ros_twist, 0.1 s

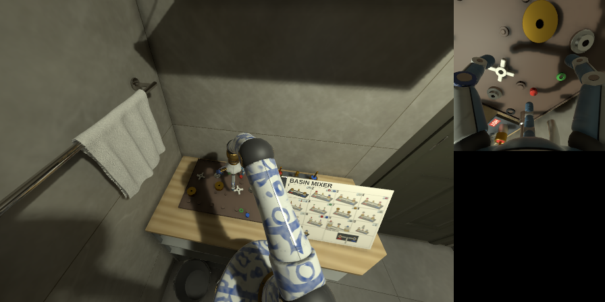R 563 229 62, -1 0 -100, 99 17 -1, 126, tips 0 -69 147, 62 36 147, -62 36 147. Base. Camera 20 165 834, 70 13 -71, 18 -98 0

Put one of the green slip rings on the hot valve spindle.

twist: {linear: {x: 0.014, y: 0.008, z: -0.012}, angular: {x: 0.00, y: 0.00, z: -0.23}}
gripper: {position: 0.110}
thumb: {thumb_x: 0.000, thumb_y: 0.000, thumb_z: 0.000}
index: {index_x: -0.035, index_y: -0.021, index_z: -0.002}
middle: {middle_x: 0.045, middle_y: -0.024, middle_z: -0.002}
cmd_vel: {linear: {x: 0.000, y: 0.000}, angular: {z: 0.00}}
